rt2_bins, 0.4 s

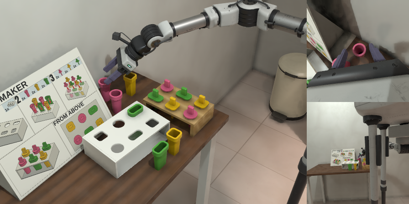R 644 685 114, 20 71 -67, 96 -26 1, 66. Base. Camera -527 980 998, 71 -29 -65, -38 -92 -1

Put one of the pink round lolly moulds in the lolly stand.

0 131 137 111 130 129 128 119 128 128 128
